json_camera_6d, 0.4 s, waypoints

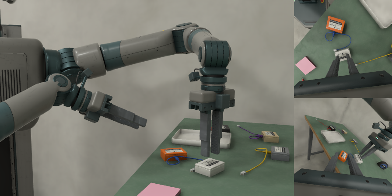R -25 76 920, 86 38 34, 44 -21 -88, 39. L 172 142 833, -1 99 15, 80 -8 59, 29. Camera 323, 1 -99 -15
{"right": {"position": [-0.025, 0.076, 0.920], "rotation": [0.265, -0.901, 0.343, 0.435, -0.206, -0.877], "gripper": 0.039}, "left": {"position": [0.172, 0.142, 0.833], "rotation": [-0.593, -0.129, 0.795, 0.805, -0.081, 0.588], "gripper": 0.029}}

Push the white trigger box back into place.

{"right": {"position": [-0.025, 0.076, 0.921], "rotation": [0.264, -0.902, 0.343, 0.435, -0.206, -0.877], "gripper": 0.039}, "left": {"position": [0.171, 0.167, 0.836], "rotation": [-0.593, -0.129, 0.794, 0.805, -0.081, 0.588], "gripper": 0.029}}
